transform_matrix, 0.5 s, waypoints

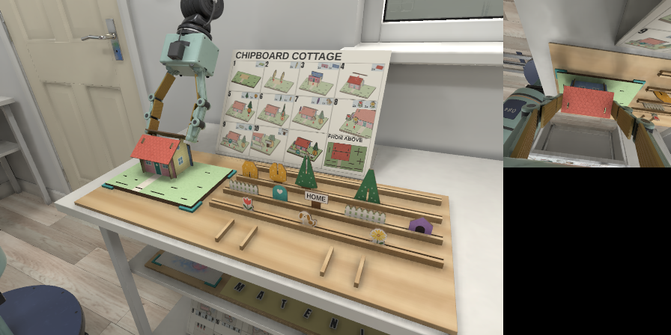R 451 -433 108, -58 0 -81, 0 -100 0, 118. Base. Camera -94 -961 382, 77 43 -47, 46 -89 -6
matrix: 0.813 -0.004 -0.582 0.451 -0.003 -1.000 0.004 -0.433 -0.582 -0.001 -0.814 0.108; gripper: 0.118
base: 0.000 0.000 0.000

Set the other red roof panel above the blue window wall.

matrix: 0.813 -0.004 -0.582 0.447 -0.003 -1.000 0.004 -0.433 -0.582 -0.001 -0.813 0.103; gripper: 0.109
